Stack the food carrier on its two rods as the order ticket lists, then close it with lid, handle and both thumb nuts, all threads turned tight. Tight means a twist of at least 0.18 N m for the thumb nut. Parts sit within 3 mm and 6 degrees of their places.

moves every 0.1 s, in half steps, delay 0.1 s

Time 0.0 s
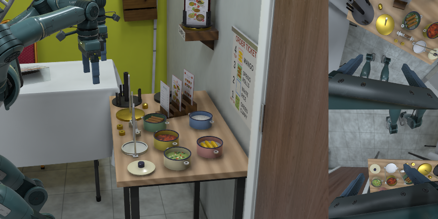C524 R439621589500600500461500592110e392576532 L434627674500600501539501408110e374586718

hold
R500496500 L500496500
R500486500e500486500 L500486500e500486500
R500470500e500470500 L500470500e500470500
R500458500e500458500 L500458500e500458500
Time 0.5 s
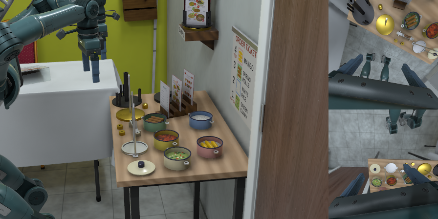C524 R439619589500600500461500592110e392575532 L434625674500600501539500408110e374585717

R500448500e498454501 L500450500e501454497
R500448500e498454501 L500448500e501454497
R500456500e500458500 L500456500e500458500
R500456500e500458500 L500456500e500458500
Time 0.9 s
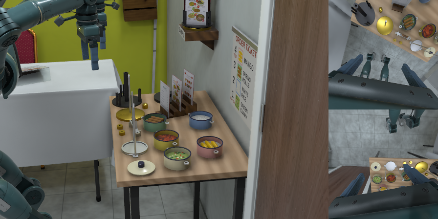C524 R439608589500600500461500592110e392565532 L434615674500600501539500408110e374576717

R500458500e500456500 L500458500e500456500
R500460500e500456500 L500458500e500456500
R500460500e500458500 L500458500e500458500
R500458500e500458500 L500458500e500458500
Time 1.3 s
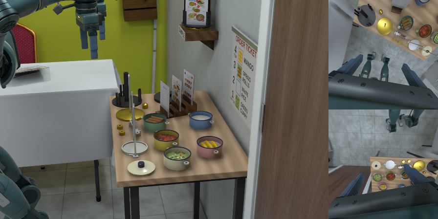C524 R439599589500600500461500592110e392556532 L434605674500600501539500408110e374566717

R500458500e500458500 L500460500e500458500
R500458500e500458500 L500460500e500458500
R500466500e502460499 L500466500e501462502
R500478500e502468496 L500476500e500468504
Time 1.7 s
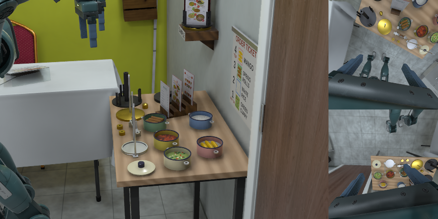C524 R439590589500600500461500592110e391547532 L434597674500600501539501408110e374557717

R500492500
hold
hold
hold
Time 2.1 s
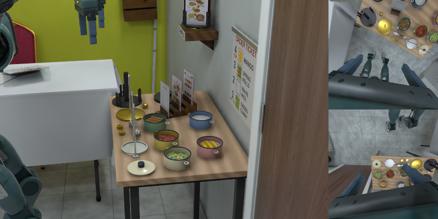C524 R439589589500600500461500592110e392543531 L434595674500600501539501408110e374554718

hold
B501500499
B508498493
B519496483
L504502500 B532493471
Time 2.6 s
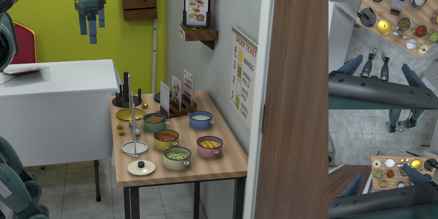C524 R439588589500600500462500592110e392543531 L435595674500600501538500408110e376553717

B543490461
B552487454
B558485448
B562484444
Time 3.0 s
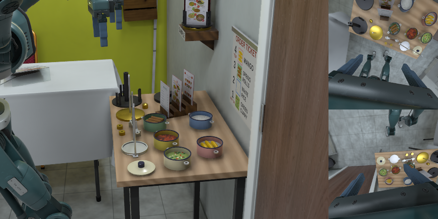C524 R452588579500600500472500596110e398543527 L456595665500600501528500404110e402553714

B563484442
B562484443
B559485446
B555486450
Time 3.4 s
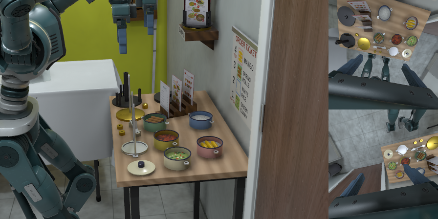C524 R469589562500600500488500599110e408543519 L488595645500600501512501401110e442554703

B547488457
B538491465
B526494476
B514497487
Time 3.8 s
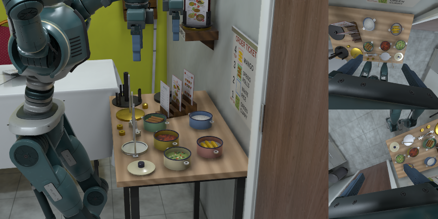C524 R481589546500600500501500600110e414543512 L510595626500600501499501400110e472554690

hold
hold
hold
hold
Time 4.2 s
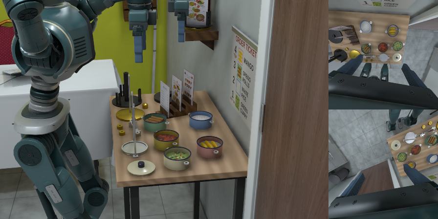C524 R481588543500600500504500600110e414543511 L513595623500600501496501400110e477554687

hold
hold
hold
hold
R501500497500502500500
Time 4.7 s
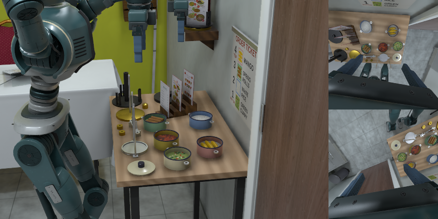C524 R481589543500600500504500600110e414543511 L513595623500600500497500400110e477553687

R497500492500504500500
R496500486499510498500
R492500479501514497500
R489500471501518497500e476508492
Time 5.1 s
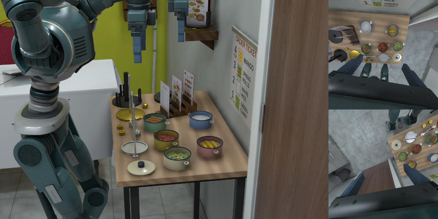C524 R481589542500600499507501600110e414544510 L513595623500600500497500400110e477553687

R488502465501524497500e471508492
R484504460502530496500e468512490
R481506455503532498500e464518485
R479508452503534498500e463524483
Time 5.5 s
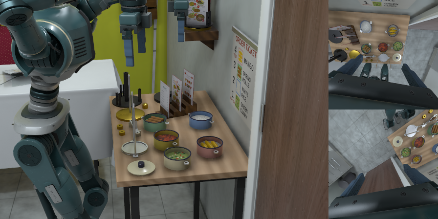C524 R478589535503600500524499597110e408546508 L513595623500600500497500400110e477554687

R477512453505538497500e462528481
R475518452505542497500e459534481
R473524453506542499500e462538481
R475530457509542499500e465542482
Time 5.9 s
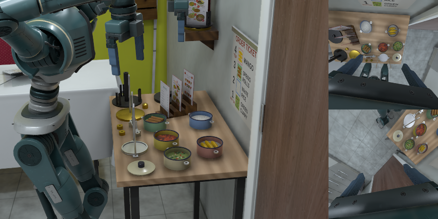C524 R474592525505600503550495586110e399552504 L513595623500600500497500400110e477553687

R478534462512544500500e469546481
R479538466511544503500e474550481
R481542474512540504500e481554481
R487546482512538504500e486558481
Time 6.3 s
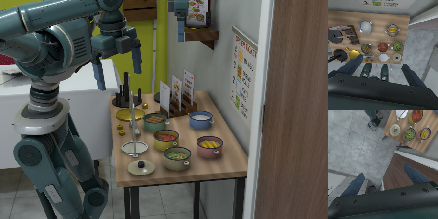C524 R469599516507599509574489566110e393562500 L513595623500600500497500400110e477554687

R492548491513538506500e494556483
R497550499511536507500e504558483
R503550505510532508500e514558484
R510546512510530508500e518552487
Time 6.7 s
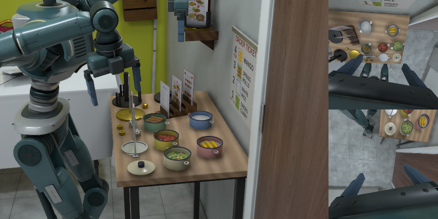C524 R467609514507598516590487542110e391574496 L513595623500600500496500400110e477553687

R513542518508528509500e523550488
R515540524505524508500e531546490
R519534526503522508500e532536491
R521530529501520509500e535528492
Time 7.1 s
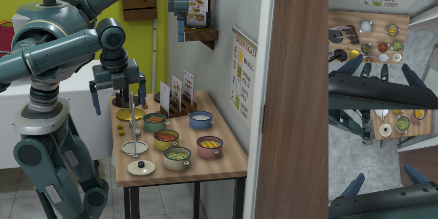C524 R469618518505598521597491522110e396585494 L513595623500600500497500400110e477554687

R521524529498518508500e539522494
R523520528495516508500
R521514527493516507500
R519512526492516505500
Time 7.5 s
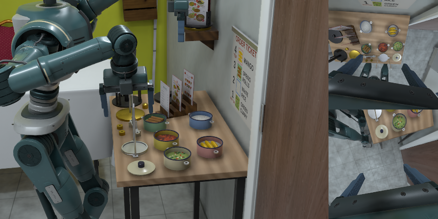C524 R474624524501598519600497508110e404590493 L513595623500600501497501400110e477554687

R519508523490514504500e536504501
R517504520490512504500e532492501 Le500496500
R515502517489512502500e529490505
R516500514488512500500e528488504
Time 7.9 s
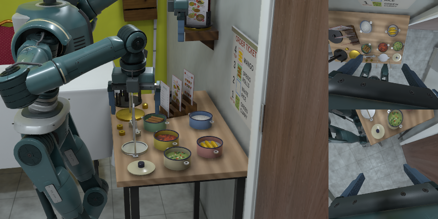C524 R478625529500599513600500499110e411591493 L513595623500600501496501400110e477553687

R512498511488510500500e525486503 Le499498498
R507500507491510501500e519490504
R508498505493508500500e514492503
R507498503493506500500e511490503
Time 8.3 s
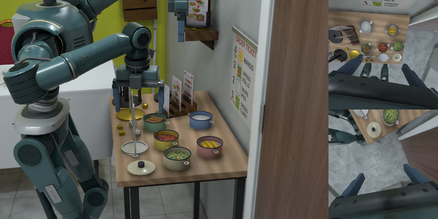C524 R480626531500600504599500490110e416589493 L513595623500600501497501400110e477553687

R505498504
R502498503497502499500
hold
hold
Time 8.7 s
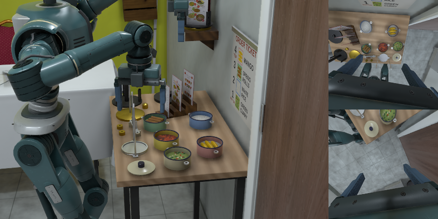C524 R481625532500600500599500486110e418587494 L513595623500600500497500400110e477553687

R501502502 L501502502
R507510512 L506510513
R514522526 L511524526
R523544544500496500500 L520550544500502500500
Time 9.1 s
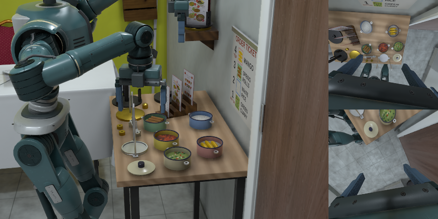C524 R482627534500600500599500486110e419587494 L514596624500600501497501400110e477553688

R530564559 L526570557
R533574564501496502500 L528582563
R534574566501494502500 L528584563498502501500
R535574563500494500500e569504527 L527584561
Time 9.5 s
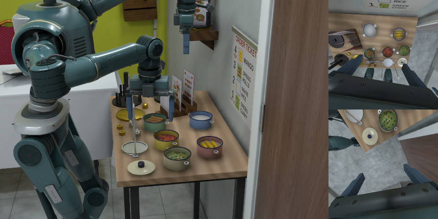C524 R489640546499600500599501490110e429588497 L519611636500600500495500400110e479560698

R533574564 L527584561500502500500
R533574564500496500500 L526582560
R533576564500494500500 L525578555500502500500
R533576564502494499500 L518560536
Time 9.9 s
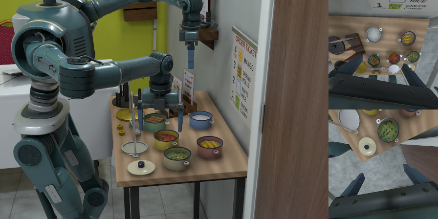C524 R495654558499600500600501493110e444590503 L524627648500600500494500400110e480569708

R533574564502496499500 L509540518
R535572563500496500500 L500520504
R536570565499494498500
R534568566
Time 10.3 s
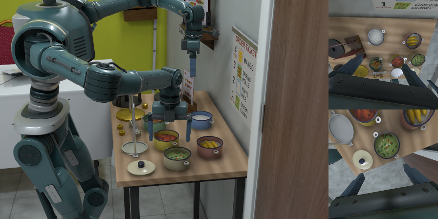C524 R503672573499600499600501497110e458597513 L526637653500600500493500400110e480575712

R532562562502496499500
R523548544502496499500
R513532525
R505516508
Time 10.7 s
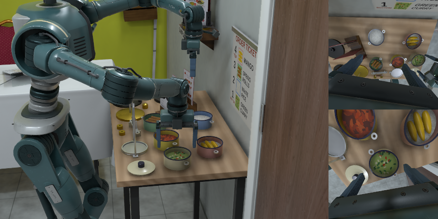C524 R508684585499600500600501500110e468604525 L526637653500600500494500400110e480574712

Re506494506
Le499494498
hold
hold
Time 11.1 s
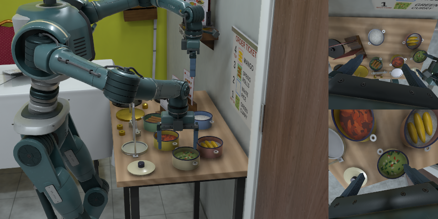C524 R509685585500600500600500500110e469604527 L526636653500600500493500400110e480574712

hold
hold
R517502501
R534504502
R539504502498500501500
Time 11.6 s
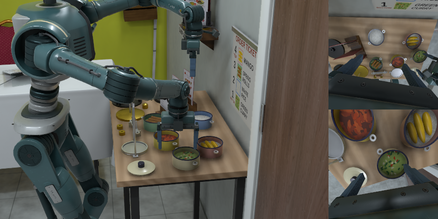C524 R510685585500600500600500500110e469604528 L526636653500600500493500400110e480574712

R533502500
R519500500
hold
hold
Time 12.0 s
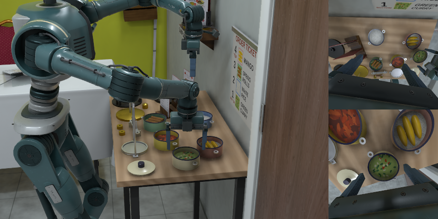C524 R517686585499600499600501500110e471605532 L526636653500600500493500400110e480574712

hold
R500512500
R500528500499502498500
R500542500
R500544500500500500500
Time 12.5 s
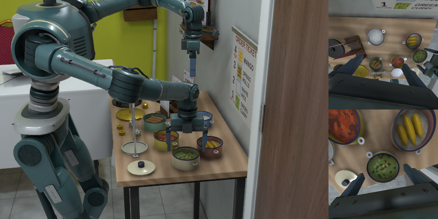C524 R517688585499600499600501500110e472606532 L526636653500600500493500400110e480574712

R500538500
R500526500
R500512500
R500504500
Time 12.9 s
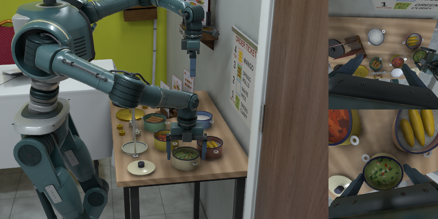C524 R517696585500600499600500500110e472610534 L526636653500600500493500400110e480574712

hold
hold
R500500500500500500481
hold
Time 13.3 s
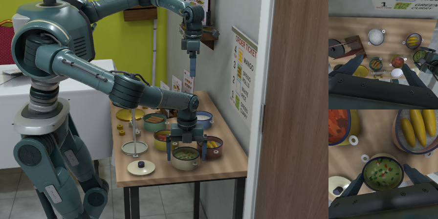C524 R517697585500600499600500500110e472611534 L526636653500600500493500400110e480574712

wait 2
R500500500500500500492
hold
R500496500
R500476500
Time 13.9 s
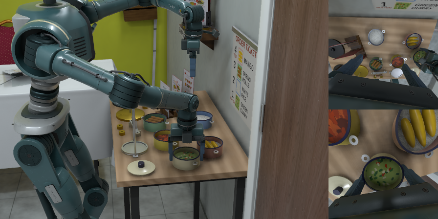C524 R517697585500600499600500500095e472611534 L526636653500600500493500400110e480574712

R498450501500502500500
R488424507500508500500
R477406512500512500500
R470398519500514500500
